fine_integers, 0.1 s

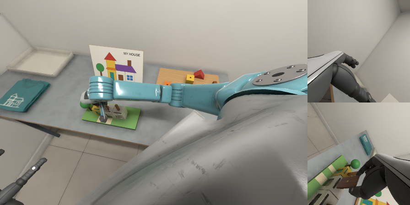R 478 -22 177, 23 -25 -94, 73 68 0, 19, tips 15 23 124, 15 70 125, 7 44 63. L 367 232 277, 69 -73 -1, -71 -66 -25, 96, tips 15 12 123, 21 -106 124, 4 -106 125. Base. Head -38 58. Camera 99 -42 642, 42 -33 -85, -62 -79 0
47801,-2195,17700,11261,25812,-2013,1897,1474,2316,12391,1510,6983,12498,655,4442,6289,36650,23167,27692,17108,-10140,18977,9600,1514,1192,12311,2123,-10561,12426,406,-10615,12531,0,0,0,-6643,10135

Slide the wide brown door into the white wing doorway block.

47742,-2266,16698,11284,25810,-1936,356,1728,4564,11739,1795,4666,11790,658,4449,6287,36646,23153,27695,17103,-10144,18977,9600,1513,1192,12311,2123,-10561,12426,406,-10614,12531,8,10,2,-6640,10133
